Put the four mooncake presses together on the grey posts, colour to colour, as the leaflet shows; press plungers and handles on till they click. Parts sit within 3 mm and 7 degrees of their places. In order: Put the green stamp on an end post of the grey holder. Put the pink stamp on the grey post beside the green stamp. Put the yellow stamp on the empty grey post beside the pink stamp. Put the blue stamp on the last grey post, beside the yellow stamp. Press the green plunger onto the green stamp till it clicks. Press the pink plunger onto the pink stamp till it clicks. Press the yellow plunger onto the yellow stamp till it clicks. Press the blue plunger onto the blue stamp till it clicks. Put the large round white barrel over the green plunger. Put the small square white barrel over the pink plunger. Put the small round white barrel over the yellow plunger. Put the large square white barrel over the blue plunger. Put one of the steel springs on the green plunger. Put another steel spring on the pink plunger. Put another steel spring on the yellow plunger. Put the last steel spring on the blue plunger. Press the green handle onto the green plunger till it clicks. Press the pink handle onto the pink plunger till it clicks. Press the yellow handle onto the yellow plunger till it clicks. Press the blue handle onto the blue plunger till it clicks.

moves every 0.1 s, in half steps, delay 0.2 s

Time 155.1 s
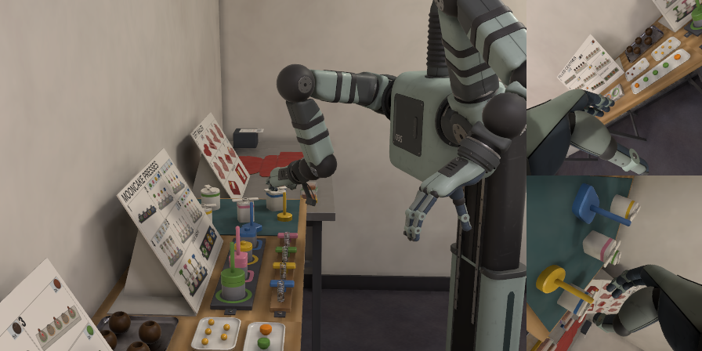C515 R512630698518555581403499523040t513513604i520566605m506566605r492534555e519541639 L567588490499600500597500524080t513510603i518411604m503411605r489410602e586497539

R499478508479532509500
R499482508479532509500
R500484510479532512500
R500488510479532512500e509460562
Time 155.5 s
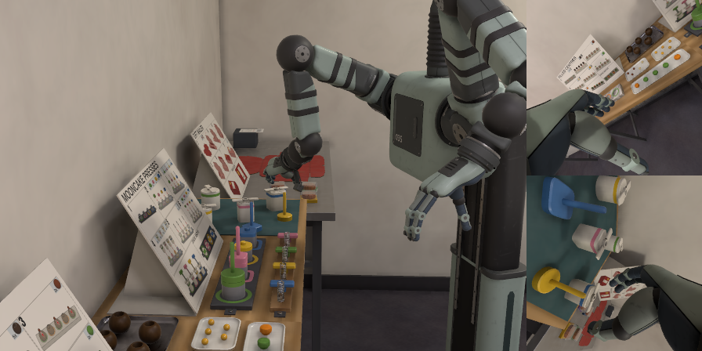C515 R513626699533570564411499546058t513504604i520575605m506575605r492534555e520528651 L567588490499600500597500524080t513510603i518411604m503411605r489410602e586497539

R502488509480532514500e511464558
R502490509481532515500e512470552
R502490509483532517500e514474548
R502494509484532515500
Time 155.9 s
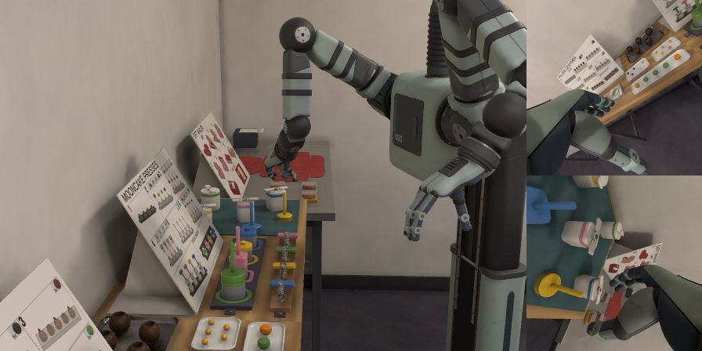C515 R513624700538580547423499563058t513504604i520575605m506575605r492534555e523520662 L567587490499600500597500524080t513510603i518411604m503411605r489410602e586497539

R502494509484532515500
R502496509486532517500
R504496507487532519500
R504498507488530520500
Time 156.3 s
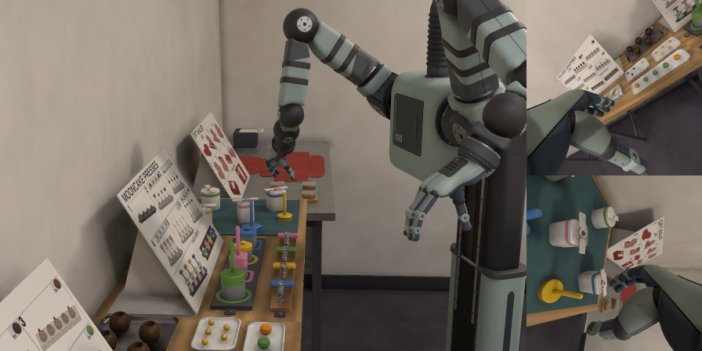C515 R513623701537589528439500579058t513504604i520575605m506575605r492534555e526515672 L567588490499600500597500524080t513510603i518411604m503411605r489410602e586497539

R504500507489530522500
R505502506489532522500
R505502506492532522500
R505504506492532522500
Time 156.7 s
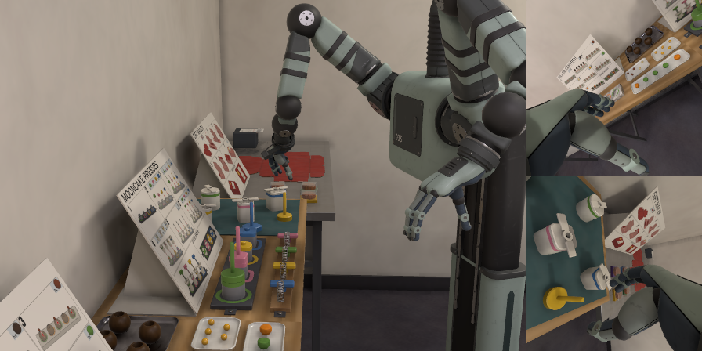C515 R513623701528595513458500591058t513504604i520575605m506575605r492534555e528514679 L567587490499600500597500524080t513510603i518411604m503411605r489410602e586497539

R505504506495532522500
R505506506495532522500
R505506506496530524500
R505508503498530523500
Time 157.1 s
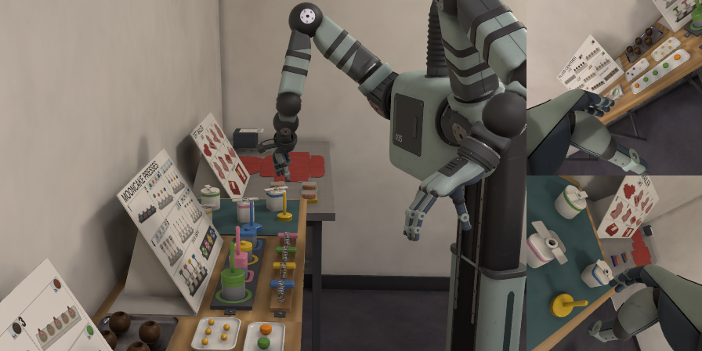C515 R513624702514599503481500598058t513504604i520575605m506575605r492534555e529514683 L567587490499600500597500524080t513510603i518411604m503411605r489410602e586497539

R505508503501532523500
R505510503501532523500
R505510503502530524500e488516507
R505514503503530523500e484520503
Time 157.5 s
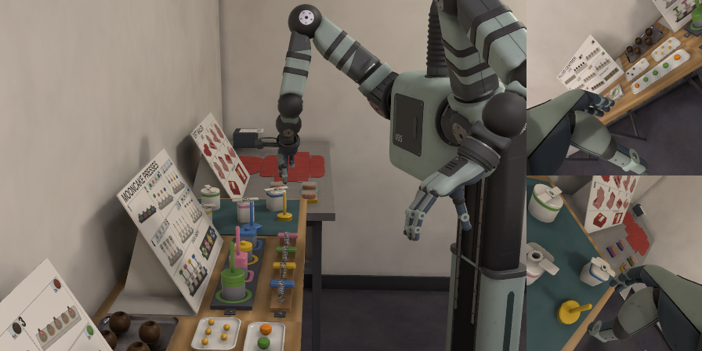C515 R513626703498600500504500600058t513504604i520575605m506575605r492534555e527515684 L567587490499600500597500524080t513510603i518411604m503411605r489410602e586497539

R505516503504528520500e482522494
R505516503504524517500e481520487
R504514502504520515500
R503512500502516512500
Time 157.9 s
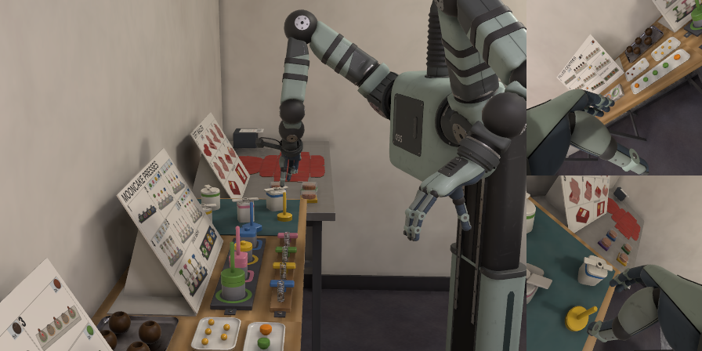C515 R513629703483598504524500597058t513504604i520575605m506575605r492534555e524519684 L567587490500600500597500524080t513510603i518411604m503411605r489410602e586497539

R501510502501510507500
R501506502501506504500
hold
hold
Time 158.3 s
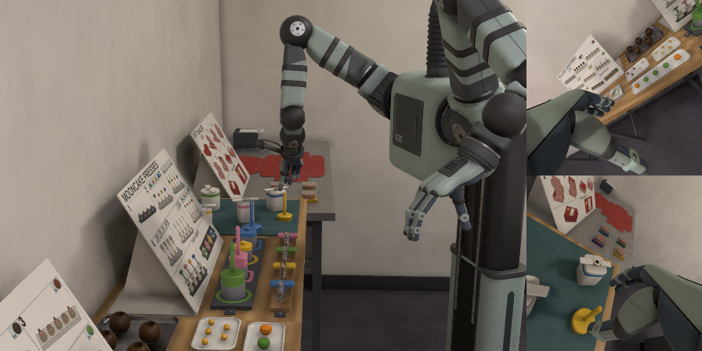C515 R513631703476597508534501594058t513504604i520575605m506575605r492534555e522522682 L567587490499600500597500524080t513510603i518411604m503411605r489410602e586497539

hold
R503512500
R503528500
R503546500500498500500
R501556502
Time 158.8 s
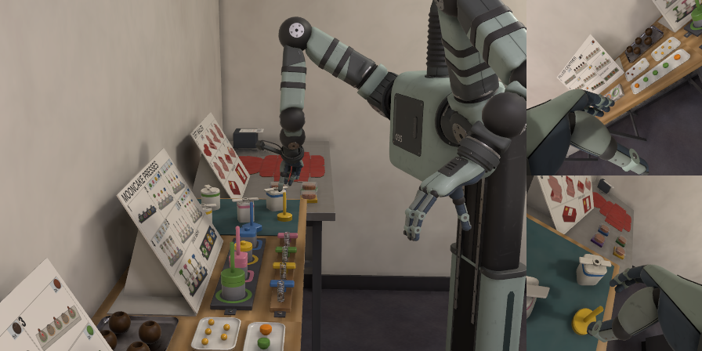C515 R513633703476597508535501594058t513504604i520575605m506575605r492534555e520525681 L567587490499600500597500524080t513510603i518411604m503411605r489410602e586497539

R501560502
R501560502
R503556500
R504550502
